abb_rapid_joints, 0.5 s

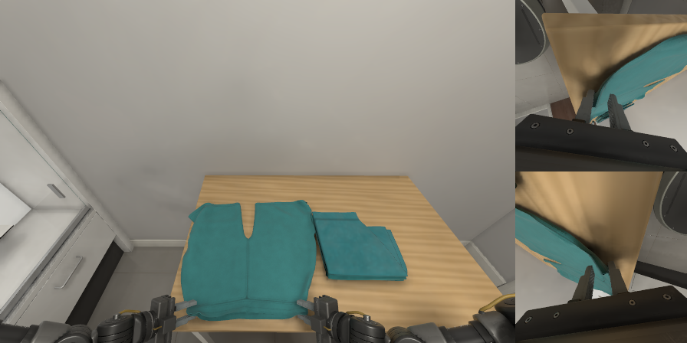R joints 34 48 -112 119 26 -36 -12, 315 -138 37, 45 54 -71, -84 0 -54, 26. L joints 40 57 -119 115 25 -17 -7, 314 206 36, 43 -62 -66, 84 0 54, 26. Torso joints 875. Base. Head 0 42. Camera 134 0 778, 74 0 -67, 0 -100 0
T_ROB_R: MoveAbsJ [33.8,47.8,-111.9,118.9,26.0,-36.1,-11.9], vmax, fine, tool0;
T_ROB_R: g_MoveTo 25.9;
T_ROB_L: MoveAbsJ [39.5,57.2,-119.2,115.2,25.0,-17.5,-6.8], vmax, fine, tool0;
T_ROB_L: g_MoveTo 26.0;
Set_torso [875.5];
Set_base [0.0,0.0,0.0];
Set_head [0.0,42.0];

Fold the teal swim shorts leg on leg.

T_ROB_R: MoveAbsJ [33.9,54.2,-112.7,121.1,25.7,-31.6,-12.5], vmax, fine, tool0;
T_ROB_L: MoveAbsJ [41.0,62.9,-121.5,115.5,25.0,-12.0,-6.9], vmax, fine, tool0;
Set_head [-0.1,42.1];
